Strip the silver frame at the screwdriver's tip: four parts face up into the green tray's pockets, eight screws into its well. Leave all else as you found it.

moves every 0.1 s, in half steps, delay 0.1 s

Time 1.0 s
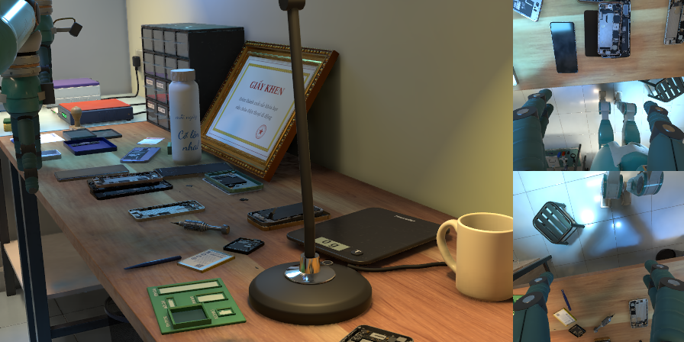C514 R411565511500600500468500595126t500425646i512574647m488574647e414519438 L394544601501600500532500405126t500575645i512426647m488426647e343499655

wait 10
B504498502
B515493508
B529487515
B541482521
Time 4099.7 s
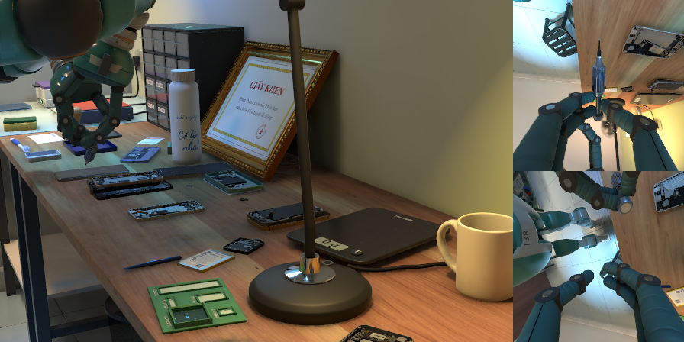C514 R428553518461592489588540525012t500485646i512514646m488514647e445506450 L430558548538571440585500553003t500509645i512488646m488491647e361534639

R495502481503466491500
R495502481505464491500
R495502481505464491500
R495502481505466493500
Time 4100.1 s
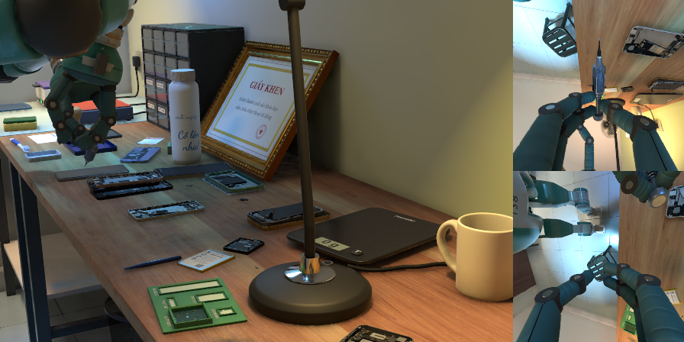C514 R428553514470594484582534546012t500485646i512514646m488514647e445505450 L430558548538571440585500553003t500509645i512488646m488491647e361534639

R493502481505466493500
R495502481505464493500
R495502481507464493500
R495502481507466495500
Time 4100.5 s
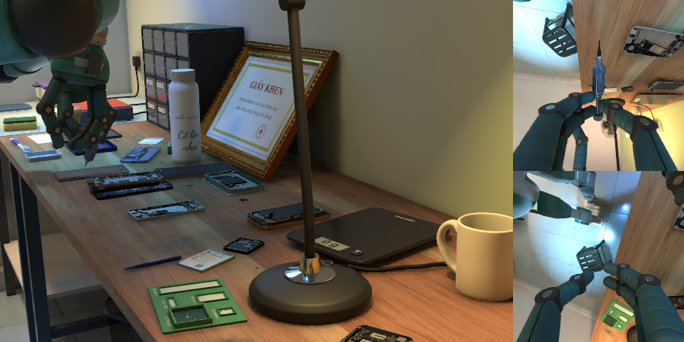C514 R427553510481596481567527570012t500485646i512514646m488514647e444505446 L430558548538571440585500553003t500509645i512488646m488491647e361534639

R494502479507466495500e492494475
R495502481507464495500e492492475
R495502481507464495500e490492475
R495502481508466497500
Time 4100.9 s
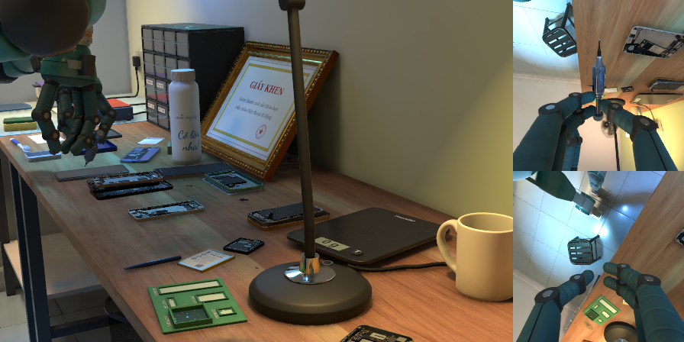C514 R426554506489598482550521584012t500485646i512514646m488514647e442504442 L430558548538571440585500553003t500509645i512488646m488491647e361535639

R495502481510466496500
R494506479510464496500
R496502478510464496500
R494502479508466499500
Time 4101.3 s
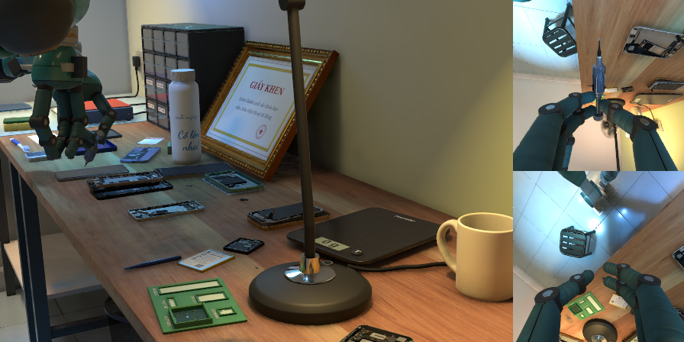C514 R425555502496599487526513596012t500485646i512514646m488514647e440503436 L430558548537571440585500553003t500509645i512488646m488491647e360534638

R497502480508466499500
R497502480510464500500
R496502478510464500500
R496502478508466501500
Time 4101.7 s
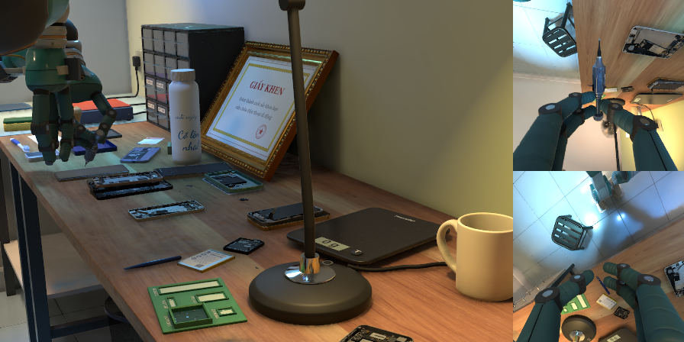C514 R424555497500600493500507600012t500485646i512514646m488514647e435502427 L430558548538571440585500553003t500509645i512488646m488491647e360534638

R497502480508466501500
R497502484508472501500
hold
hold
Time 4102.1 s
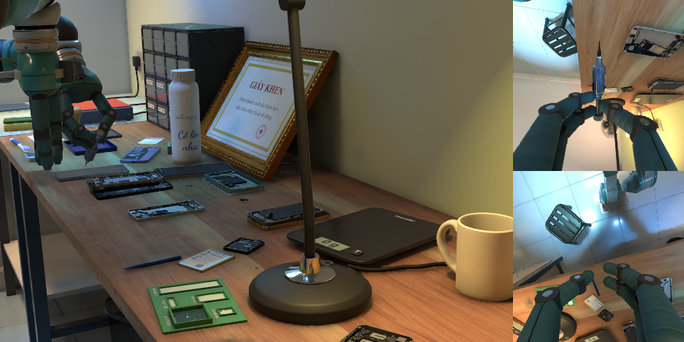C514 R423556493500600500475500597012t500485646i512514646m488514647e428500418 L429558548538571440585500553003t500509645i512488646m488491647e360534638

hold
hold
B504500500
B516500500
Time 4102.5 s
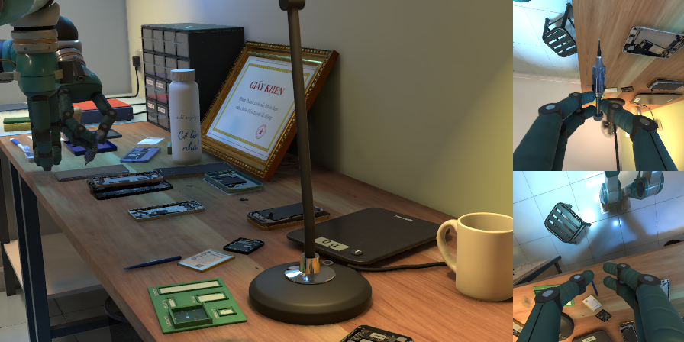C514 R423556493500600500475500597012t500485646i512514646m488514647e429500419 L430558548538571440585500553003t500509645i512488646m488491647e361534639

B532501499
B545501498
B550501498
B545500499
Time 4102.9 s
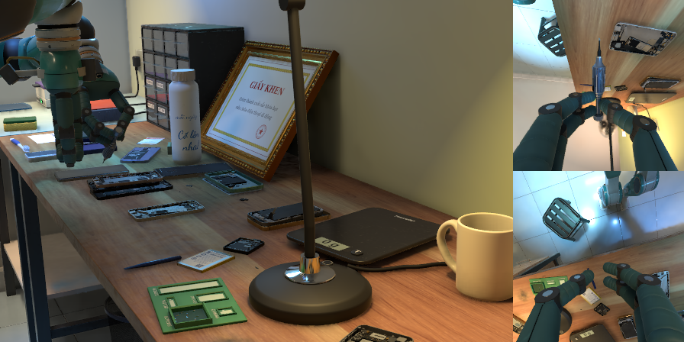C514 R433555498500600500476500597012t500485646i512514646m488514647e438500424 L440558552538571440585500553003t500509645i512488646m488491647e371534644

B531500500
B514500500
hold
hold
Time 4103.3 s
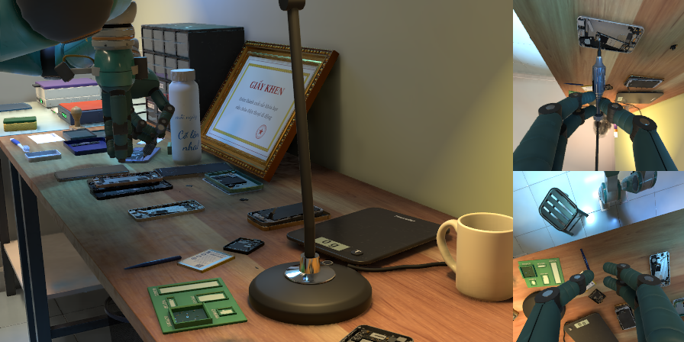C514 R447556505500600500476500597012t500485646i512514646m488514647e451500430 L454558559537571440585501553003t500509645i512488646m488491647e384534650

hold
hold
hold
hold
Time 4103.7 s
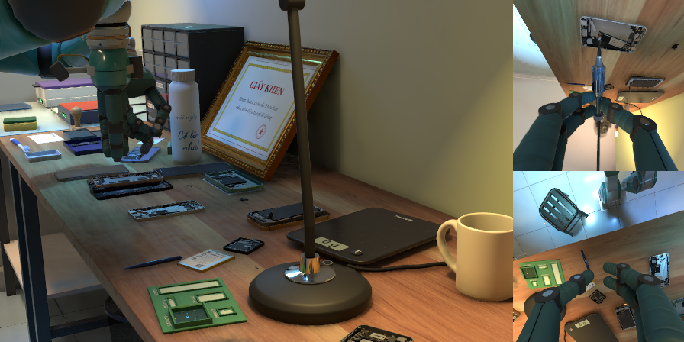C514 R446556504500600500476500597012t500485646i512514646m488514647e450500430 L452558559537571440585500553003t500509645i512488646m488491647e384534650

hold
L515510483509492507500
L531522469520484513500
L538524459525478516500m500508496
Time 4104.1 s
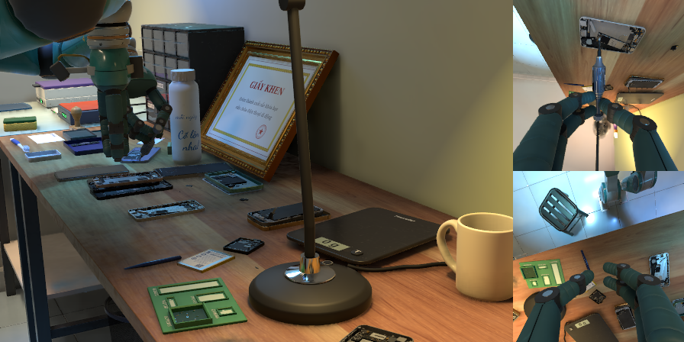C514 R446556504500600500476500597012t500485646i512514646m488514647e450500430 L453559558537573442584500555003t500509645i512488646m488491647e386533648

L538526459523478518500t500490495i500509496m500509495
L540526461524478520500t500489495i500510496m500510495
L540526461524478520500t500490495i500509496m500509496
L540526459522478521500t500489495i500510496
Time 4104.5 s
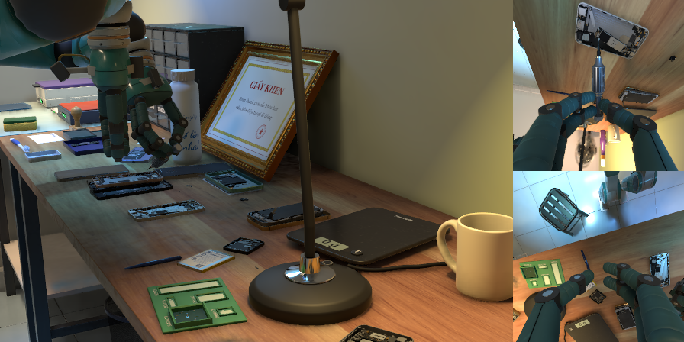C514 R446556504500600500476500597012t500485646i512514646m488514647e450500430 L463566548533588465573501569002t500509645i512488646m488491647e405527629

L540528459520478521500t500490496i500509497
L540528461520478523500t500491496i500508497m500507497
L540528461520478523500t500490496i500509497m500508497
L542528461518478523500t500489495i500510496m500509497
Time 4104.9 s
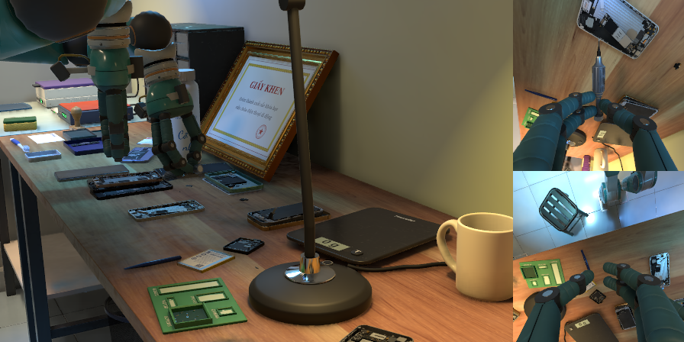C514 R446556504500600500476500597012t500485646i512514646m488514647e450500430 L471572540521596483560501580002t500509645i512488646m488491647e415523607

L543528463518478523500t500488494m500510496
L535530468513480520500
L528532473511484516500
L520540485508490511500
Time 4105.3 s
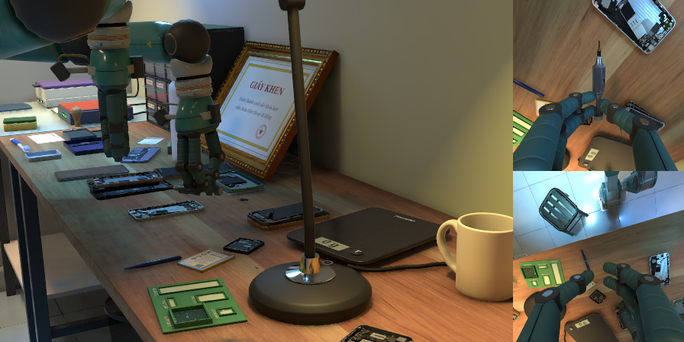C514 R446556504500600500476500597012t500485646i512514646m488514647e450500430 L478577533508600495549500587002t500508645i512488646m488491647e418521587

L509546494
L504546501500498500500t500491496i500509496m500508496
L502538502t500493497i500508497m500507497
L502530500
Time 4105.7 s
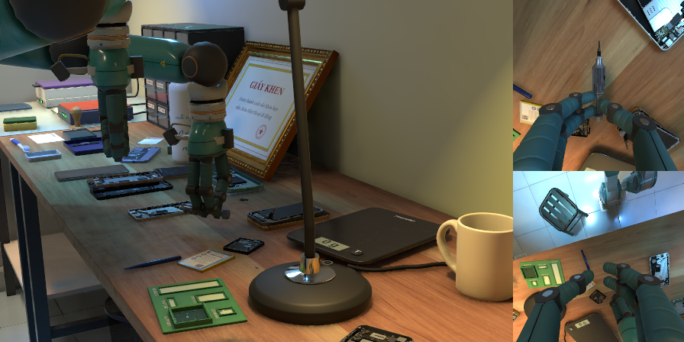C514 R446556504500600500476500597012t500485646i512514646m488514647e450500430 L480588532503600498545500589002t500509645i512488646m488491647e417525574

L500524500
L500516500
hold
hold
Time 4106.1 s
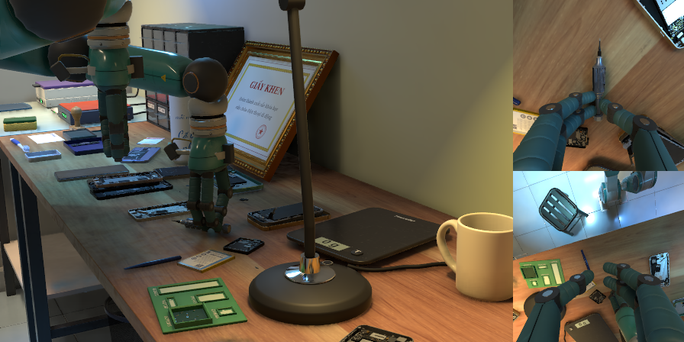C514 R446556504500600500476500597012t500485646i512514646m488514647e450500430 L480592531503600498545500589003t500509645i512488646m488491647e417527573

L500502500
L500506502
hold
Lt500492496i500508496m500508497
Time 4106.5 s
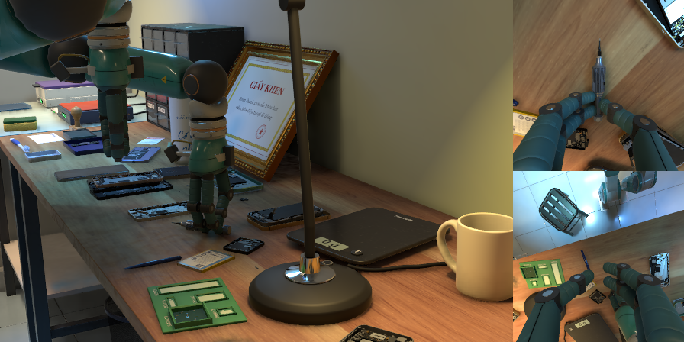C514 R446556504500600500476500597012t500485646i512514646m488514647e450500430 L481592531503600498545500589003t500509645i512488646m488491647e417527573

Lt500490496i500509496m500509497
Lt500489495i500510495m500510496
Li500511496
Lt500491497i500508497m500508497
